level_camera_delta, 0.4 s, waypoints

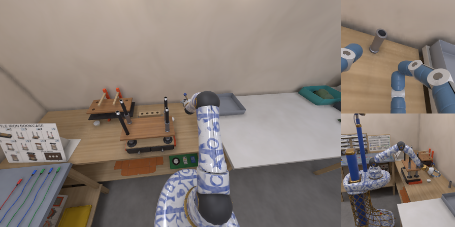R 167 651 782, 14 46 88, 99 0 -16, 33, tips 0 -56 146, 7 4 147, -7 4 147. Base. Head -6 46. Camera 1608, 0 72 70, 100 0 0

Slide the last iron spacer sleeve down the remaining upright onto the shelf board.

R526604475497515500499t500499500i500499499m501500500 B500500500
